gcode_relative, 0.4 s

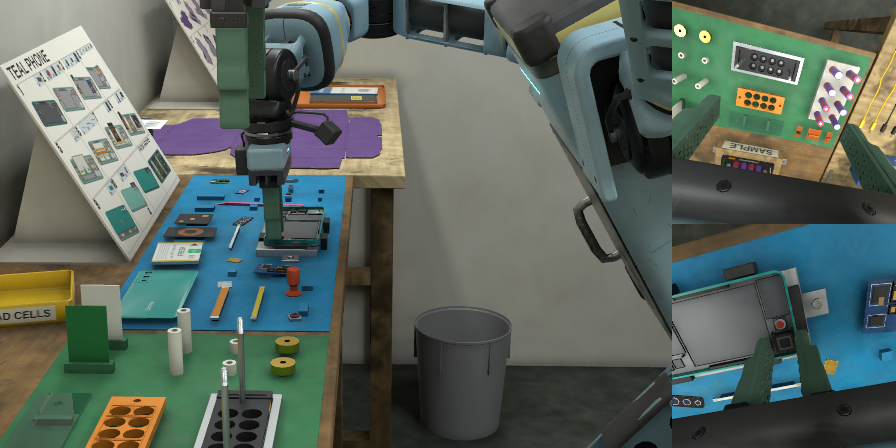R 487 -159 36, -4 0 -100, 1 100 0, 22. L 450 421 322, 0 0 -100, 0 100 0, 110. Base. Camera 346 1258 477, 4 -95 -29, -100 -4 0

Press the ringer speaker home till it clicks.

T1 G91 G1 X-5.2 Y-0.2 Z1.8 A0.3 B11.6 C-0.1 S21.6
